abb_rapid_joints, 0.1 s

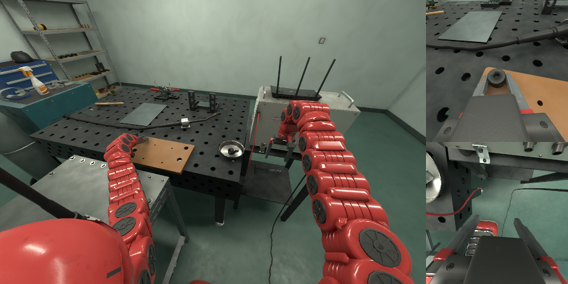R joints 19 35 -13 1 7 -36 9, 718 -158 107, 0 0 -100, 0 -100 0, 80. L joints 33 23 8 8 35 -17 -36, 745 649 37, 77 27 -57, 33 -94 0, 40. Torso joints 606. Camera 167 23 631, 73 19 -65, 25 -97 0
T_ROB_R: MoveAbsJ [18.7,34.7,-12.9,1.4,6.6,-36.1,8.6], vmax, fine, tool0;
T_ROB_R: g_MoveTo 80.0;
T_ROB_L: MoveAbsJ [33.3,22.8,8.0,7.7,35.2,-17.2,-35.9], vmax, fine, tool0;
T_ROB_L: g_MoveTo 39.7;
Set_torso [605.6];

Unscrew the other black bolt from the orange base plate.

T_ROB_R: MoveAbsJ [19.1,34.7,-13.2,1.6,6.7,-36.2,8.7], vmax, fine, tool0;
T_ROB_L: MoveAbsJ [13.9,22.1,16.7,7.8,21.5,-15.2,-10.0], vmax, fine, tool0;
T_ROB_L: g_MoveTo 27.3;
